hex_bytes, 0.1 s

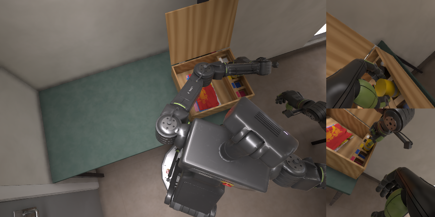R 551 981 350, 0 100 0, -19 0 98, 38, tips 8 6 124, 21 62 125, 4 57 125, -12 58 122, -28 59 109. L 391 1056 585, -20 98 -6, 25 -1 -97, 34, tips 15 -21 124, 24 -70 125, 7 -70 125, -10 -43 55, -22 -42 51. Base. Camera 1194, -3 95 32, 100 3 0

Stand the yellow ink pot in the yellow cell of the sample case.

8008008008008008009B080080080080080080080080080080080080080080080080E80381D800800800CC1800800800800800800800800800800800800800800800800800800
